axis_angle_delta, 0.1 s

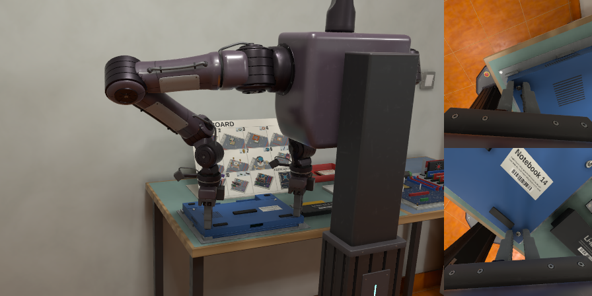R 231 -24 45, 0 0 -100, 74 -67 0, 16. L 231 276 45, 0 0 -100, 90 -43 0, 14. Base. Camera -911 690 570, 90 -36 -24, -36 -93 2

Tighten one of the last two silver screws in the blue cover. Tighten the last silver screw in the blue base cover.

right position: 0.1 0.0 -0.1; rotation: 0.00 0.00 1.00 16.2; gripper: 2.3
left position: 0.0 0.0 0.0; rotation: 0.00 0.00 1.00 16.4; gripper: 2.2
base: 0.0 0.0 0.0
